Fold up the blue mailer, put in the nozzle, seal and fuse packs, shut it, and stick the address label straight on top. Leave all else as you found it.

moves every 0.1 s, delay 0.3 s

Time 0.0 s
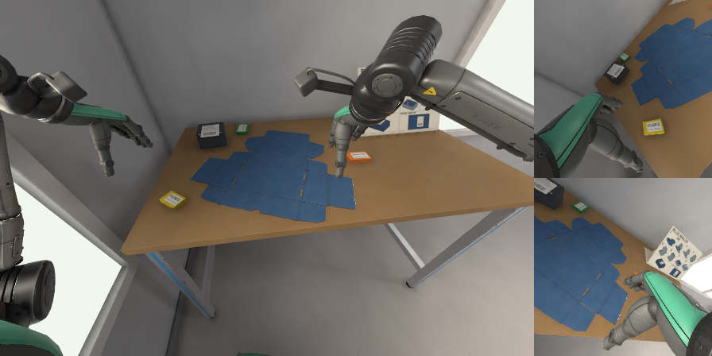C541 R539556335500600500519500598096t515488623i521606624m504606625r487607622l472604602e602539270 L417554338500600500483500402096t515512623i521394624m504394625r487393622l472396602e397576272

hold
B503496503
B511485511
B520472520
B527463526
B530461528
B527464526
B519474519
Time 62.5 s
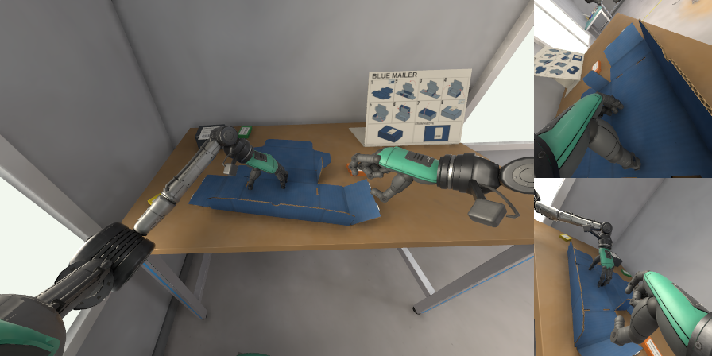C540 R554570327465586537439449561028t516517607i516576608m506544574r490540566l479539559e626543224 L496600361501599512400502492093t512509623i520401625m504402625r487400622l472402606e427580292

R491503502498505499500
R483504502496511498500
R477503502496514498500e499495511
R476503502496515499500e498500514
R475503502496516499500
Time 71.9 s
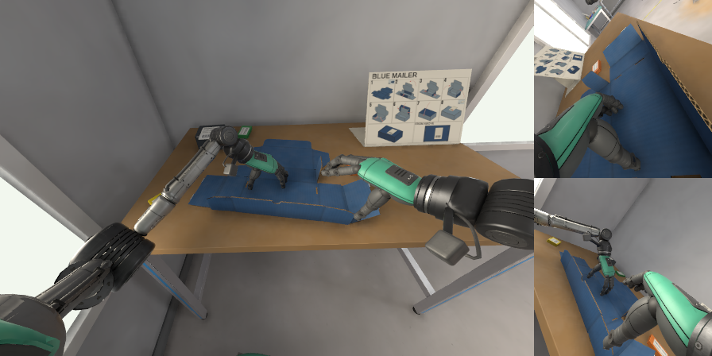C540 R540569320467584543449446567096t515489623i521604625m504606625r487606622l471604602e626540223 L496600361501599512400502491094t512510623i520400625m503402625r487400622l472402606e427580292

R500531507
R501538509i500504498l500498501
R503538510i500506498
R504536510
R506533513500500500500
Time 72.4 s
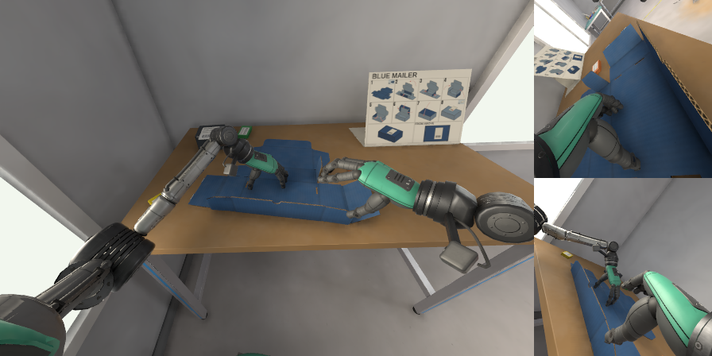C540 R538573320456579543444438555087t515495624i521595627m504599625r487599622l472599605e626541224 L496600361501599512400502491094t512510623i520400625m503402625r487400622l472402606e427580292

R509520524
R511507536500499500500e493517519
R503499543500494500500
R491498543500488500500
R478498538500484500500t498501500
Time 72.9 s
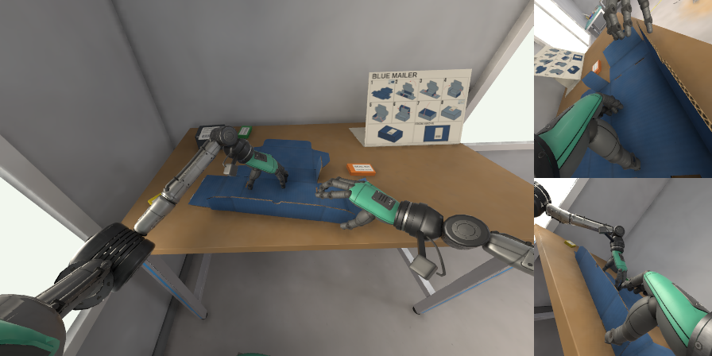C540 R541589326456579543444438555088t515495624i521597627m504598625r487599622l472599605e624552227 L496600361501599512400502491094t512510623i520400625m503402625r487400622l472402606e427580292

R469498530500482500500
R462499518500482500500t497502501e473511541
R459501508500482500500e475507535
R460502498500483499500t498503501
R462504489500484500500
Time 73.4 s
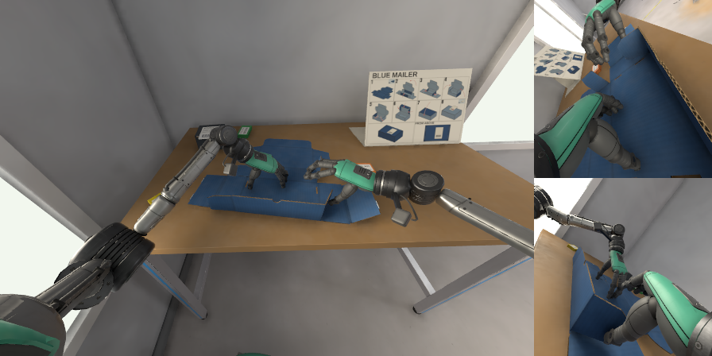C540 R534587344447578532433438541089t516494624i521597627m504598625r487599622l472599605e614563247 L496600361501599512400502491094t512510623i520400625m503402625r487400622l472402606e427580292

R467503481500489500500t500503500
R473504476500494500500
R484503484t501502500
R496502497t502501500
R513496517499503501500
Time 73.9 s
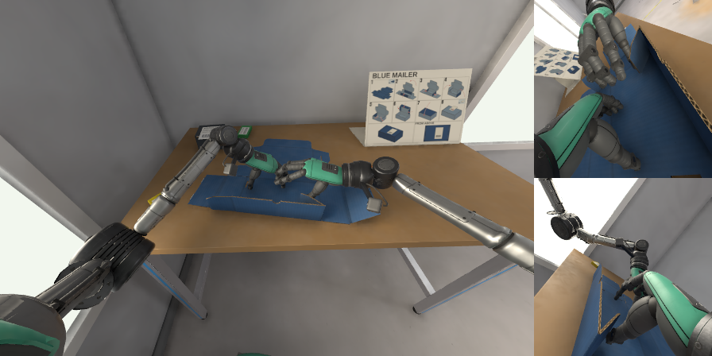C540 R515587340440579517424438520087t513495624i521597627m504598625r487599622l472599605e605566259 L496600361501599512400502491094t512510623i520400625m503402625r487400622l472402606e427579291

R526489530499506500500e503490503
R533478529499510500500e510483499
R531468520500511500500t501499500e516479493
R525459511500510500500t500498500
R517455506500506500500
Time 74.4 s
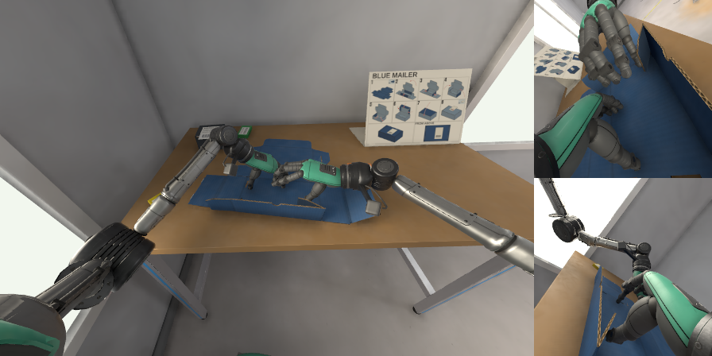C540 R516585340441579518425438522085t514497624i521597627m504598625r487599622l472599605e605565258 L496600361501599512400502491094t512510623i520400625m503402625r487400622l472402606e427579292

R509470504499503500500
R503489503
hold
hold
hold
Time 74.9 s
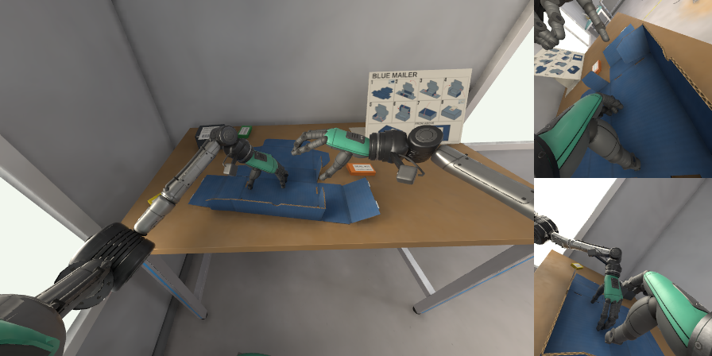C540 R527566345444578526429438532088t515495624i521597627m504598625r487599622l472599605e612555256 L496600361501599512400502491094t512510623i520400625m503402625r487400622l472402606e427580292

hold
L494500501
L491479502
L490459503
Rt500499500i500502498m500501500r500501500l500501500 L490447500t501499500i500501500r500501500l500499500
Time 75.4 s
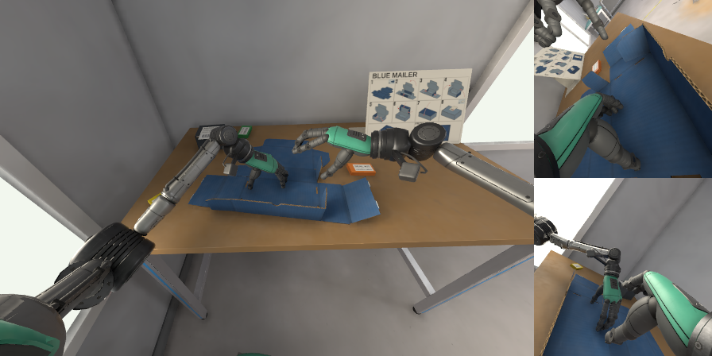C540 R528566345444579526429438533088t515495624i521597627m504598625r487599622l472599605e612555256 L496600361501599512400502491094t512510623i520400625m503402625r487400622l472402606e427580292

R499500498500501498500 L489450496500499498500
R498502500499502496500 L488457492501498496500
R495503503496505492500 L484473484501495491500
R493504504493507488500i501504498 L479486475501493486500
R491505504493509486500i501504498 L476493469501492484500
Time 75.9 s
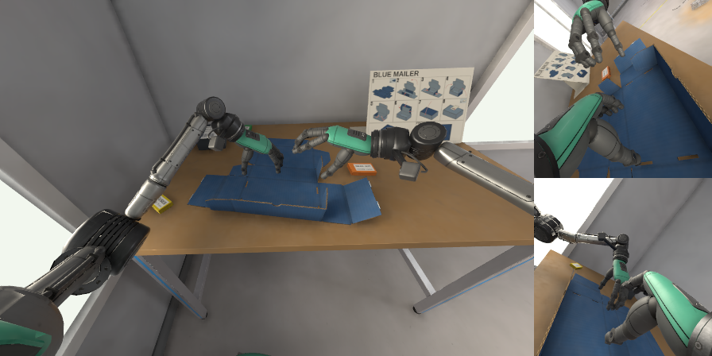C541 R527566345444579525428439533088t515494624i520595627m504599625r487600622l472599605e612554255 L492581360503599511400503491088t515505624i521402625m504401625r487401622l472401605e425573295

R491505503493509485500i501504498e496470512 L476493468501492483500
R492505503493509485500i500505498e493470514 L477494468501492483500
R493504504493509486500i500505498e490472515 L477494468501492483500
R492506505493509486500 L477495468501492483500
R492505505493509485500i500504498 L477494469501492483500e494524448
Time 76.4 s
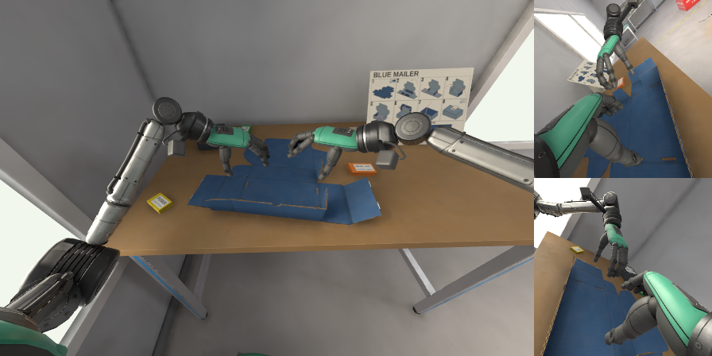C541 R525569346464591522423458548088t515494624i521595627m504599625r487600622l472598606e611543259 L482572348523596516406526480088t515505624i521402625m504401625r487401622l472401605e412581281

R492506504492510485500i500504498 L478494469500492483500e503525447
R493507504493509486500i500504498 L479497471501492484500
R495518503496506490500i500504498 L485511483500494489500
R498531501498503495500i500504498 L492527497500497495500
R500540500i500504498 L498537508
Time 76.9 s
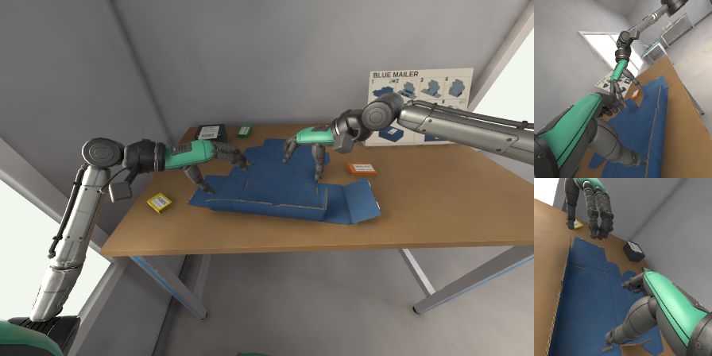C541 R522572348491599513425485564088t515494624i521595627m504599625r487600622l472598606e604531268 L472568332548584524422554469088t515505624i521402625m504401625r488401622l472401605e406594255

R500540501 L500540512
R499538500e498513502 L500540513
R499533499 L498536512
R499520499 L499523508
R500508499 L500509503500500500500
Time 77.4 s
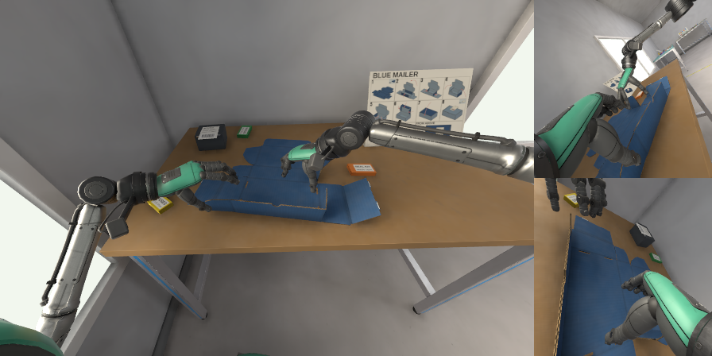C541 R521587349501600508428495569088t515494624i520595627m504599625r487600622l472598606e600534272 L468581330555579527429562466088t515505624i521402625m504401625r488401622l472401605e411600240

hold
L500499499
hold
hold
hold
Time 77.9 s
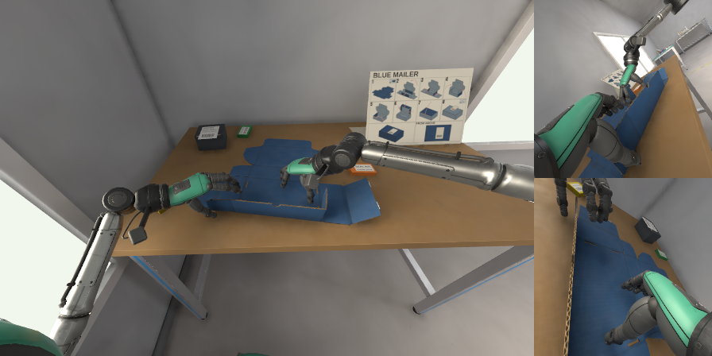C541 R521596349501600509428495569088t515494624i520595627m504599625r487600622l472598606e599537272 L467591334555579527429562466088t515505624i521402625m504401625r487401622l472401605e413601239

R501498498
R501498497
hold
hold
hold
R500501500
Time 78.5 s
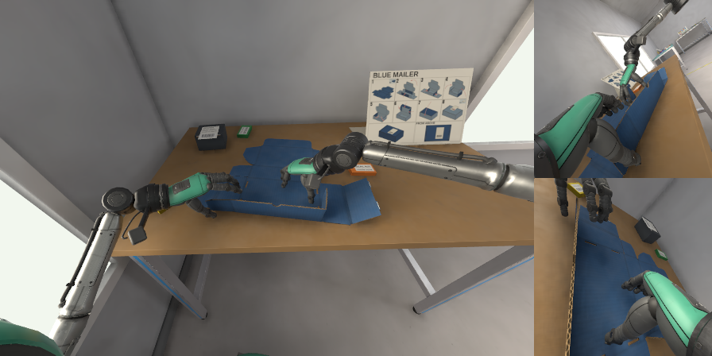C541 R521595349501600509428495569088t515494624i520595627m504599625r487600622l472598606e600537272 L467591334555579527429561466088t515505624i521402625m504401625r487401622l472401605e413601239

R500506500
R499512500
R499516499
R500515499
R501514499
R502515499t502503501
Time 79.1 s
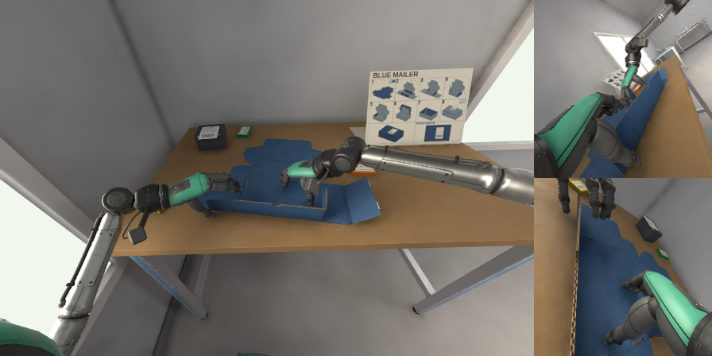C541 R521599348501600509428495569088t515494624i520595627m504599625r487600622l472598606e600538272 L467591334555579527429561466088t515505624i521402625m504401625r488401622l472401605e413601239

R503515500
R504515500t503509502i501506498m500498500
Rt503517503i500502500m500496501
R504516499t503525503i500498500m500494500
Rt503525503i500496501
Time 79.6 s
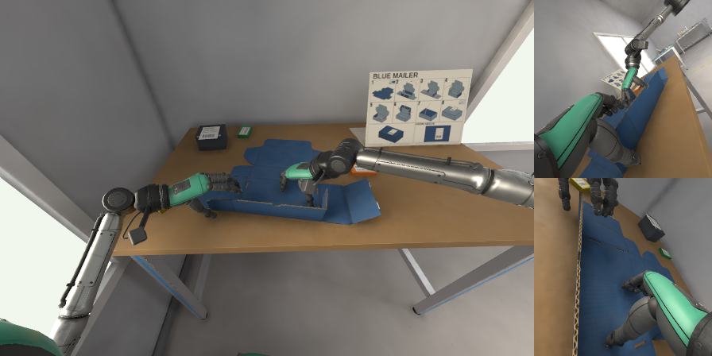C541 R520600349503600508428497569091t512491623i520595627m504599625r487600622l472598606e598539274 L468591334555579527429562466088t515505624i521402625m504401625r487401622l472401605e414601240

Rt503522503i500496501
R503516501t503516502i500498500m500501500
Rt503511502i500501500m500503501
R503516501502500503500t503508501i500503499
R503516501t503507501i500504499m500503500
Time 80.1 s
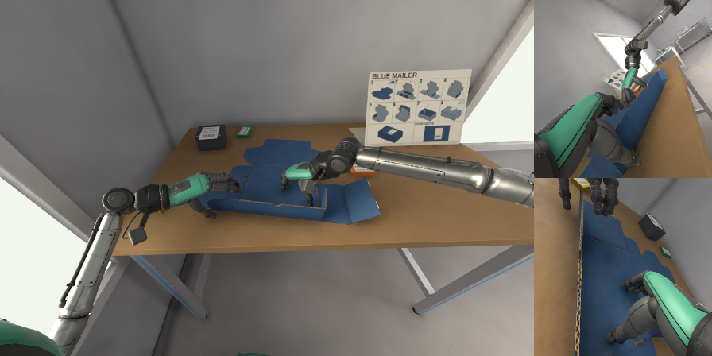C540 R521600349504600507428498569085t512495624i521596627m504593625r487600622l472598606e598539274 L467591334555579527429562466088t515505624i521402625m504401625r488401622l472401605e413601240

Ri500504499m500503500 L500500506
Rt503507502 L500497521
Rt503506502i500505499m500502500 L502493535500501500500
L511491539500507500500
Rt503509502i500501500m500501500 L523491534500513500500
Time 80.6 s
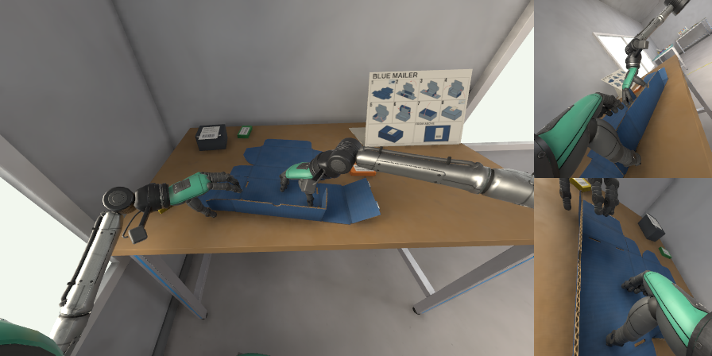C540 R521600349503600507428497569088t512493624i520596627m504596625r487600622l472598606e598539274 L467590335555579527429562466088t515505624i521402625m504401625r488401622l472401605e413601241

Rt503514502i500497501m500499500 L533492525500517500500
L538494515500518500500
Rt503517503i500496501 L540497503500518500500t498497500
L540499493500517500500t498497501
Rt503515502 L537503484500517500500t498496501
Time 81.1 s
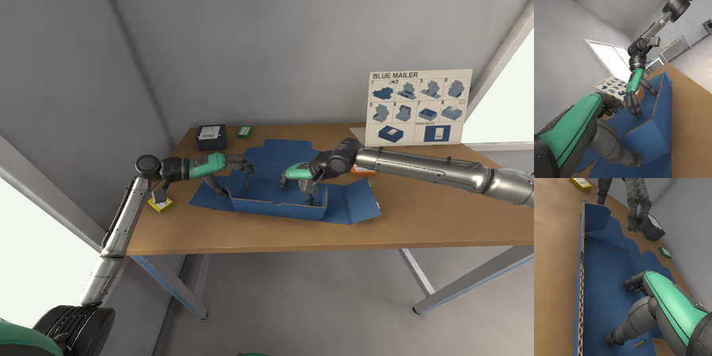C541 R521600349503600507428497569090t512492624i520598626m504597625r487600622l472598606e598539274 L477586350560579516424562480090t516507624i521402625m504401625r487401622l472401605e416596263

Rt503514502i500498500m500499500 L532505477500516500500
Rt503517502i500497500 L524508471500511500500
Rt503516502 L517508470500506500500
Rt503512502i501500500 L509505481t502498500
Rt503509502i500502500m500501500 L501500498
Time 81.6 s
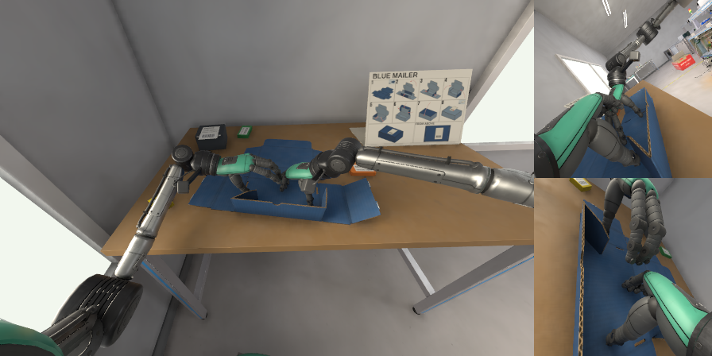C540 R521600349504600507428498569089t512493624i520597627m504596625r487600622l472598606e598539274 L494586343561579499421561502088t513505624i521402625m504401625r487401622l472401605e424594274

Rt503507502 L491493520499496500500
Rt503505501i500503499m500502500 L483484534499493500500t503499500
Rt503505501 L477473532500490500500t502501500
Rt503505501 L476465523500489500500t501502500
Rt502505501m500502500 L480457513500490500500t500502500
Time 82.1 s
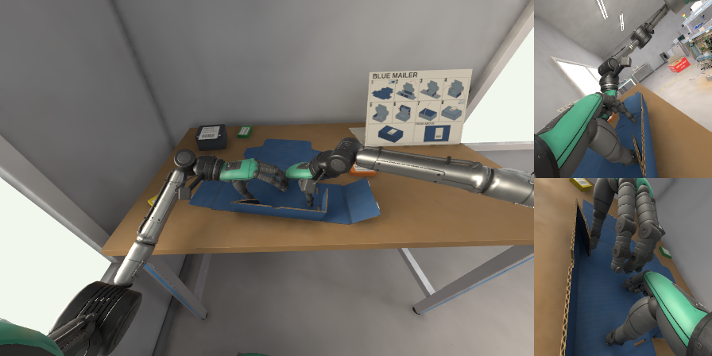C540 R521600349504600507428498569089t512493624i521598627m504596625r487600622l472598606e598539274 L496586339561579498421561503086t514502624i521402625m504401625r488401622l472401605e424596271

Rt502505501i500501500 L487457505500493501500
Rt503504501i500501500 L496475492498492505500
L504496480497489509500e488505486
R504516499 L508509472497487511500
Ri500501500 L509512470497486512500
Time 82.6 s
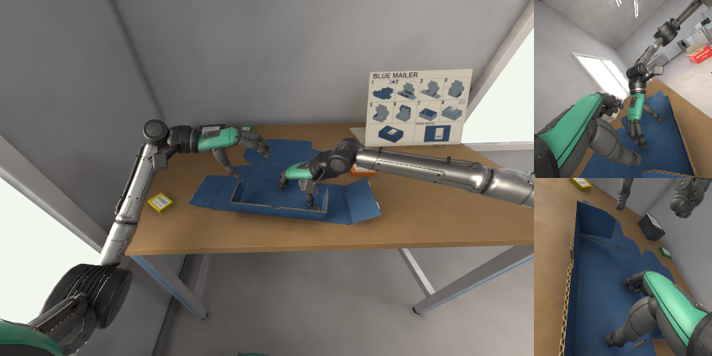C541 R521600349503600507428497569092t512492623i521601626m504597625r487600622l472598606e598539274 L486566347560580507421561491088t515505624i521402625m504401625r487401622l472401605e419589278

L509513470496486512500
L509514471496487511500
L507517474497490510500
Ri500499500 L505522480497493508500
Rt503506502i500498500 L504527491498496504500
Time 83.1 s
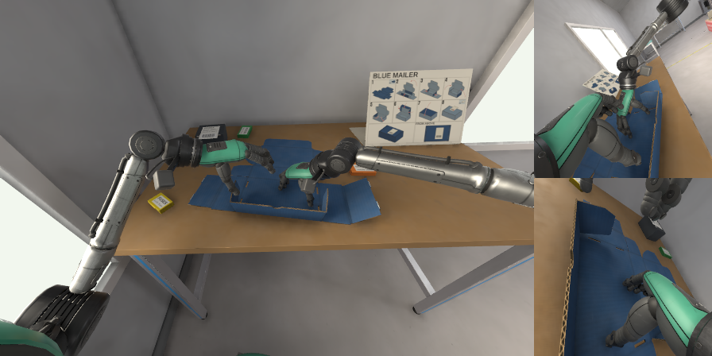C541 R521600349503600507428497569093t512492623i521602625m504598625r487600622l472598606e598539274 L489571332540590515416543468088t515505624i521402625m504401625r487401622l472401605e412591269

Rt503507502 L503528502
Rt503506501 L503523512
Rt503505501i500501500 L504515519
Rt503504501 L504504523
L504496523
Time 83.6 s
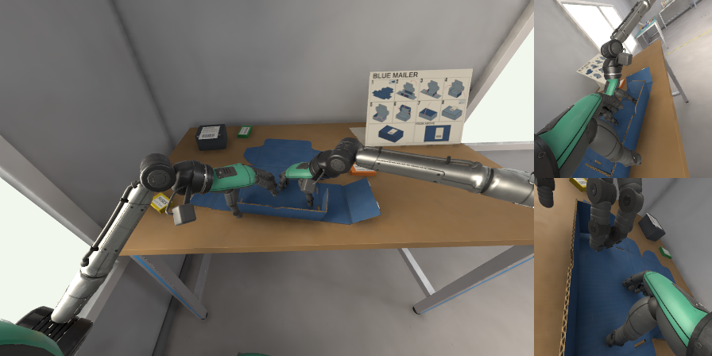C541 R521600349504600507428498569092t512492624i521600625m504598625r487600622l472598606e598539274 L490583326531594515416534459088t515505624i521402625m504401625r488401622l472401605e408593260

L504494523e511497518
L504496521
L503498513
Rt503504501
L500501497t498499500
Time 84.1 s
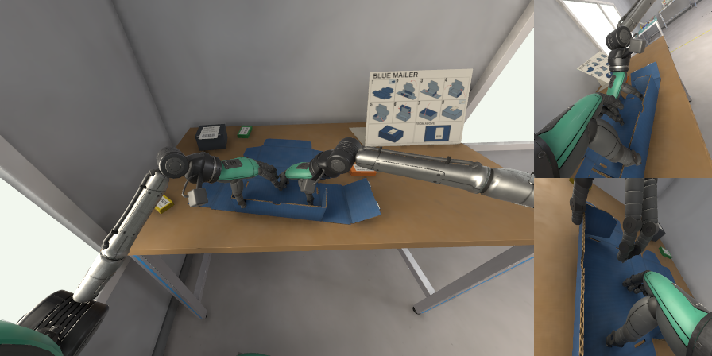C541 R521600349504600507428497569093t512492623i521601626m504598625r487600622l472598606e598539274 L492584337531594515416534459088t516505624i521402625m504401625r487401622l472401605e412593266

L500502493
Ri500501500 L499502491
L499502491
L497499492t501500500
L493494493500501499500
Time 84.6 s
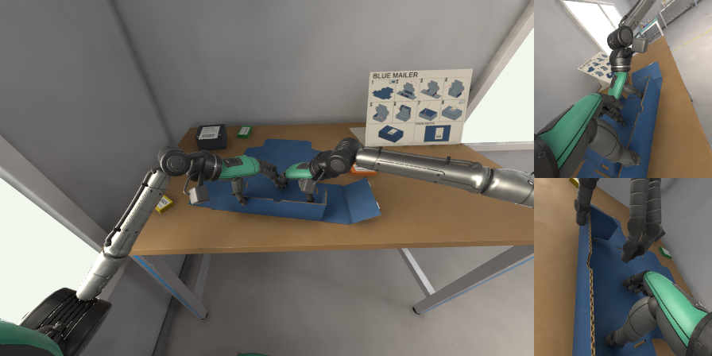C541 R521600349504600507428497569093t512492623i521601626m504598625r487600622l472598606e598539274 L492584336531594515416535459088t515504624i521402625m504401625r487401622l472401605e413593267

L487486494500503498500
Rt503505501i500499500 L482479496501504498500
Rt503505502 L479475497501504498500
L480476498501504498500
L488485499
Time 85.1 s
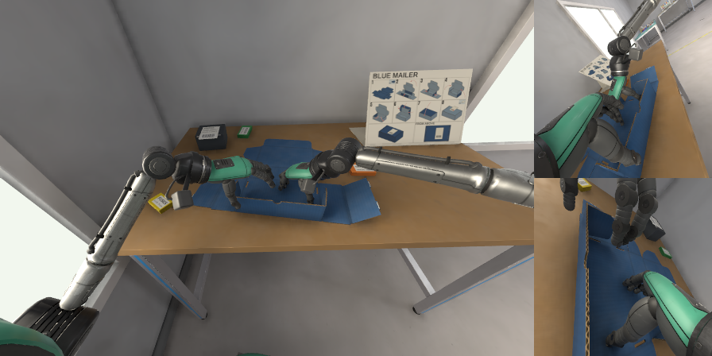C541 R521600349503600507428497569093t512492623i521602625m504598625r487600622l472598606e598539274 L488581332533593515416536460088t515504624i521402625m504401625r487401622l472401605e409593264

Rt503504501
Rt503507502i500499501 L501501502499501500500
Rt503510502i500497501m500499500 L502501502
hold
Rt503512502i500497501
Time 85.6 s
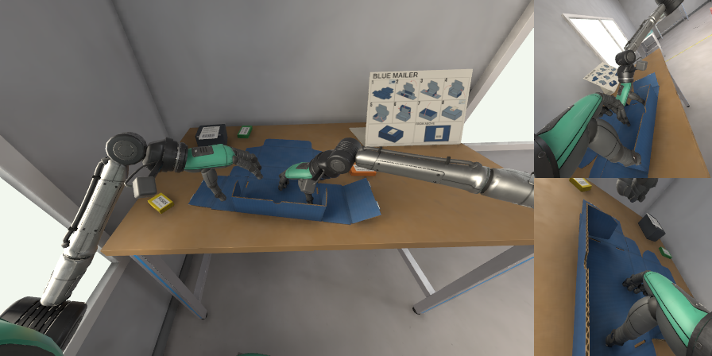C541 R521600349504600507428497569093t512492624i521601625m504598625r487600622l472598606e598539274 L481571330536592515415539465088t515504624i521402625m504401625r488401622l472401605e406590264

Rt503513503i500497501m500498501
L501502503
Rt503512502 L502502504
Rt503517502i500495501m500497500
Rt503525502i500492501m500495500 L501501503
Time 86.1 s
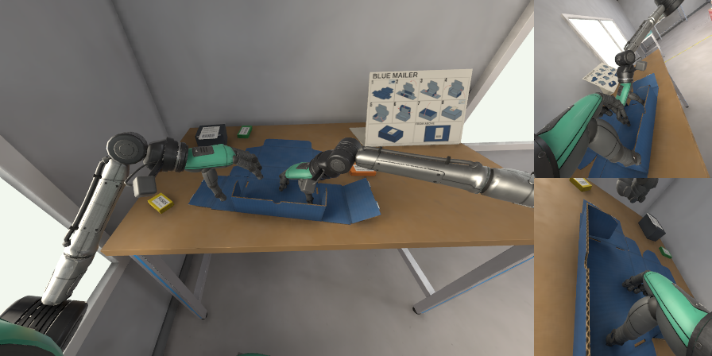C541 R521600349504600507428498569090t512493624i521599626m504598625r487600622l472598606e598539274 L481571330536592515415539466088t515504624i521402625m504401625r488401622l472401605e406590265

Rt503526502i500492501
Rt503522502i500496501m500498500
R502515501t503518502i500498501m500501500 L496500509500501500500
R502511502t503509502i500503500m500505500r500503500l500503498 L484499524500505498500
R502506502t503497500i501508498m500510500r500506500l500505497 L473497538501508497500e504493518
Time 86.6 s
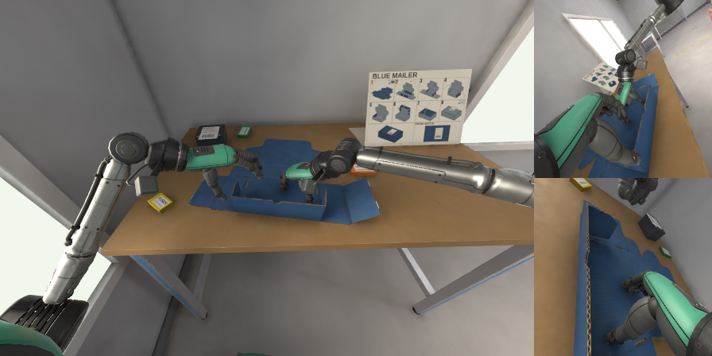C540 R521600349504600507428497569084t512495624i520595627m504593626r487600622l472598606e598539274 L481572331536592515415539466088t515504624i521402625m504401625r487401622l472401605e406590265

R501501502t503492499i501511497m500511500r500506500l499506497 L468496544501509496500
R501496501t503491498i501511497r500504500l499506497 L468495542501509496500
R500492499t503491497i500505498 L469496539501508497500
R497491499501498501500t501496499 L469501534500505501500
R489495499501495500500t500499500 L468512526498499508500
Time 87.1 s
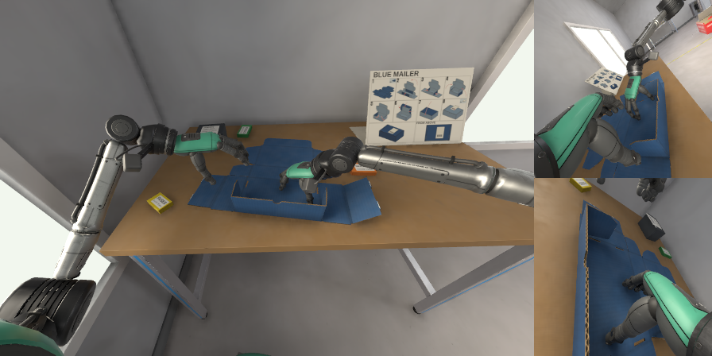C541 R521599348503600507428497569096t514492624i521603625m504604626r487606622l472601604e599539272 L470570344542590511413544476088t515504624i521402625m504401625r487401622l472401605e407587270

R483499501500492500500t499501501i500503499 L468522520496494514500
R481502501500491500500 L468526517496492516500
R482502501500492500500 L468525517496492516500
R483502500500492500500 L468525517496492517500
R485501500500493500500 L473521514497493514500
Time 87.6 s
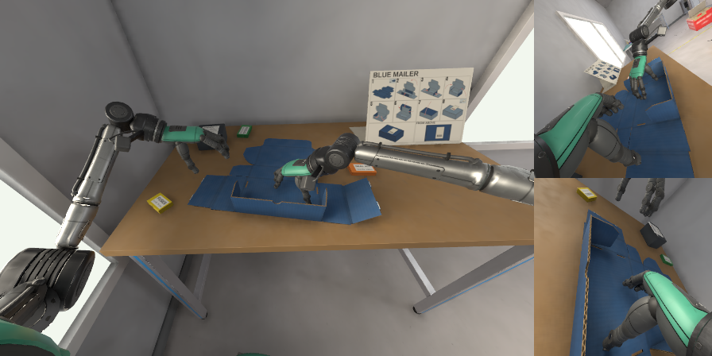C541 R516597348501600508423496563096t515487623i521603625m504606626r487607622l472604602e597539274 L454575359533594507409533476088t515504624i521402625m504401625r487401622l472401605e406578280

R491501500 L485512507499496508500
hold
R500500499500500500500
hold
L500500500
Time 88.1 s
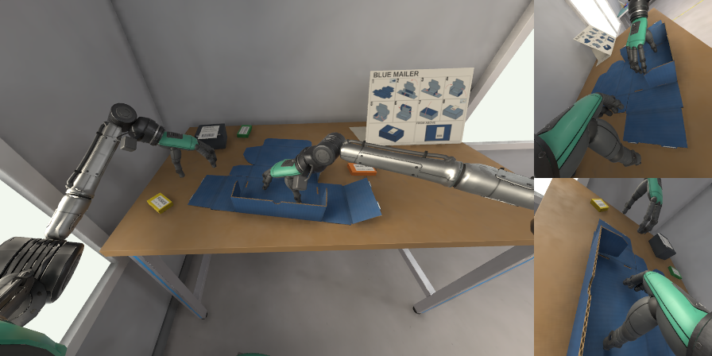C541 R510597348501600509416496555096t515487623i521605625m504606626r487607622l472604602e592540277 L441585365512599504407513465088t515504624i521402625m504401625r487401622l472401605e403573281

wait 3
Lt500501500m500503500
Lt500503500i498497500m500518496r500509500l500504502
Lt500505499i496495499m501544480r501541488l502524505
Lt500506499i495495499m502547462r502556464l506552491
Lt500505499i496496499m502534459r502545449l507556463
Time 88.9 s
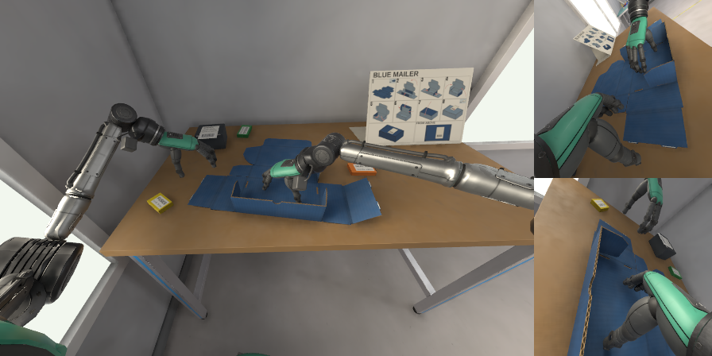C541 R509597348501600509416496555096t515487623i521605625m504606626r487607622l472604602e592541277 L441585365511599505407512465088t515505624i521402625m504403625r488401622l472401605e403573281

Lm502514473r502520459l504535453
Lr501504481l501509465
Lm500502493l500499487
Lr500500498l500498495
Lm500500496r500499496l500499497
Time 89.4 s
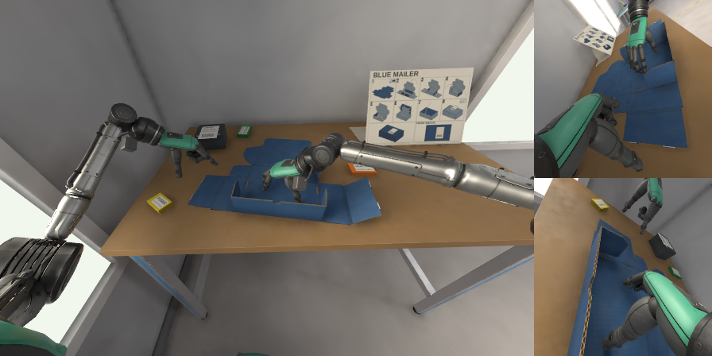C541 R509597348501600508416496555096t515487623i521605625m504606626r487607622l472604602e592541277 L441585365512599505407512465072t515512623i515394624m506456581r490460572l479463569e403573281

hold
Lr500500498
Lr500500499
hold
R500500500
R500505500
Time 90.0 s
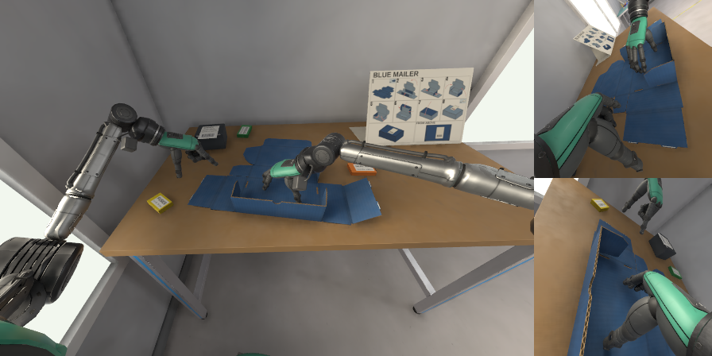C541 R509597348501600508416496555096t515487623i521605625m504606626r487607622l472604602e592541277 L441585365511599505407512465072t515512623i515395624m506456575r490460566l478461560e403573281

R500510500
R500513500
R500513500
R501515499t500502501
R502517499m500501500
R503519499t501505502
R503520499
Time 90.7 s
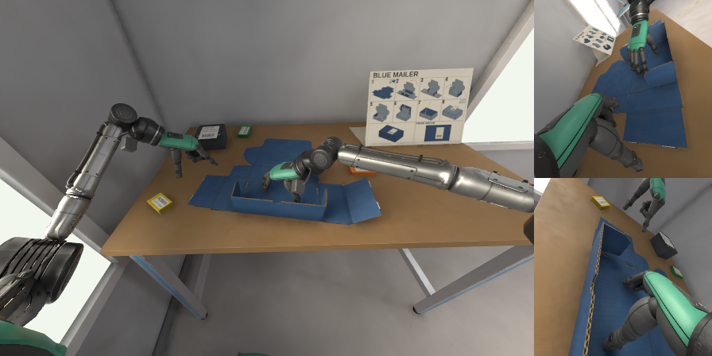C541 R509600349501600509416496555096t515485622i521605625m504605625r487607622l472604602e591542278 L441585365512599505407513465072t515512623i515395624m506456575r490460566l478461560e403573282

Rt502506502m501502500
R504521499t502507503m501503501
R504521499499499500500t503508503
hold
Rt503509503m501503501
Rm501503501
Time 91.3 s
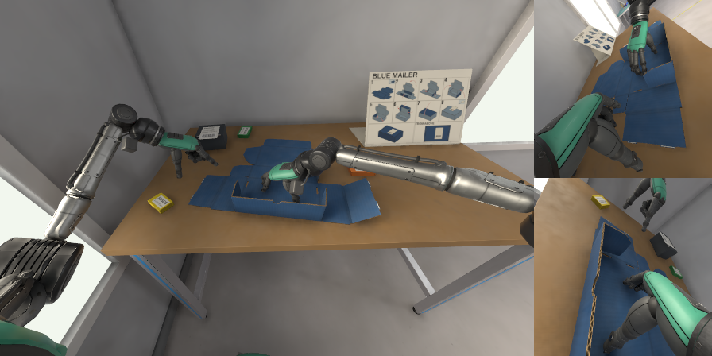C540 R509600350502600510417496555096t514484622i521605625m504605625r487607622l472604602e591542279 L441585365512599505407513465072t515512623i515395624m506456575r490460566l478461560e403573282

Rt504509503 Lt500498501i500502501
Rt504510503m501503501 L500503503t500492501i500508501
L500506503t500488501i500511501
Rt504511504 L500508503t500486501i500512501
Rm501503501 L501508503i500513492
L501507503i500513486
Rt504511504 L500507503t500500497i501512483
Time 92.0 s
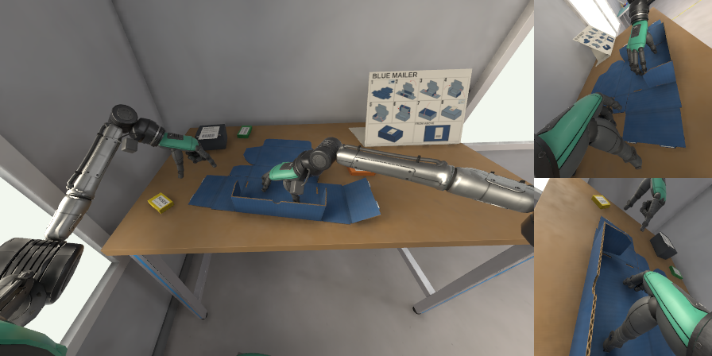C540 R509600350502599510416496555096t514485622i521605625m504606625r487607622l472604602e591542279 L441585365511599505407513465062t515507624i515403625m506456575r490460566l478461560e403573282

Rt504512504 L500508503t500496493i500503492
Rm501503500 L500508503t500490486i500503495
L500508503t500489483i500502498
Rt504512504 L500508503t501492490i500501499
L500508502t500499502i501505499m500500498r500500499l501500499
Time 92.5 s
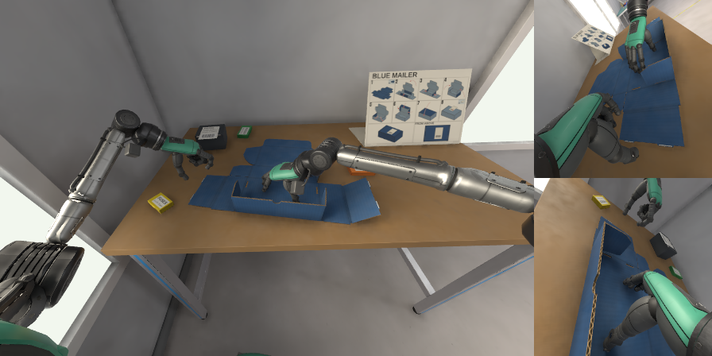C540 R509600350502599510416496555096t515486622i521605625m504606626r487607622l472604602e591542279 L441588365511599505407513465041t516495623i516422609m506456575r490460566l478461560e403574281

Rt504513504 L500508502t500502501i500501500m500500499r500500499l501500500
L500507503t499499498i500502499
L500507503t500492494i501505498m500500498r500500498l500500498
R501522500 L501508503t500498496i500499500m500500501r500500501l500501500
L501508503t500499500i500502500m500501500r500499500l500500499
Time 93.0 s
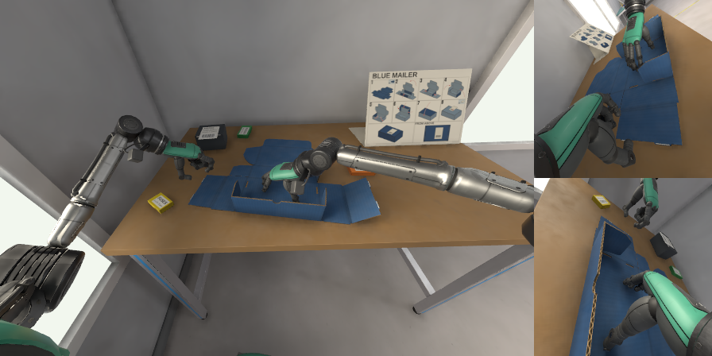C540 R509600350502599510416496555096t515487622i521605625m504607625r487607622l472604602e591542279 L441591365511599505407512465029t516485611i516425608m506456574r490460566l479461559e403575280

Rt505514504m500502501 L500508503t500503499i499496501m500500502r500500501l500500501
L499508503t500501500
L500508503
L500508503
Rt505515504 L500508503
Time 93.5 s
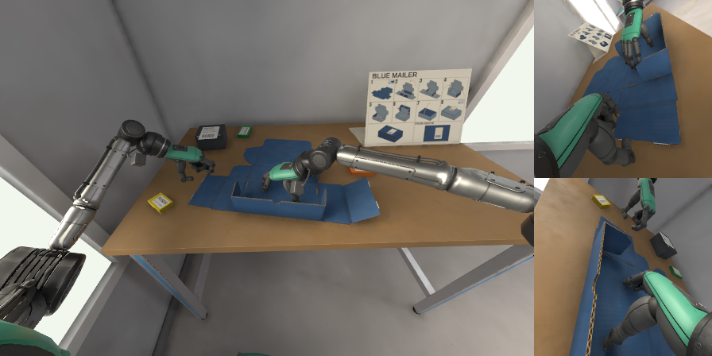C540 R509600350502599510416496555096t515487622i521605625m504607625r487607622l472604602e591542279 L441594365511599505407513465025t516482607i517426607m506457574r490460565l479461559e403576280

L500508503
Rt505516504 L500506503
hold
hold
Rt505517504m500502500
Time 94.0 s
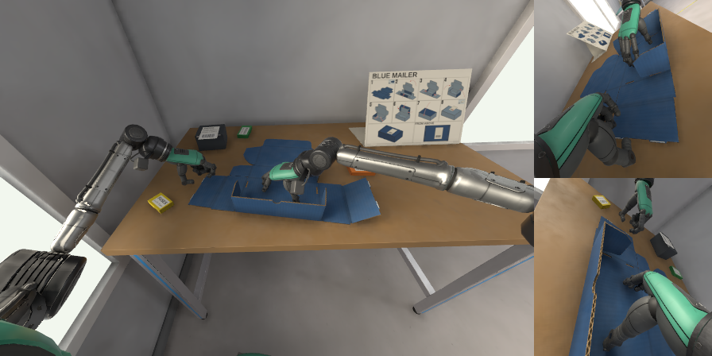C540 R509600350502599510416496555096t515486622i521605625m504606625r487607622l472604602e591542279 L441597365511599505407512465027t516482607i516424607m506456575r490460566l479461559e403577279

hold
L499503503
L499503504
Rt505518504
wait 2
Rt505519505
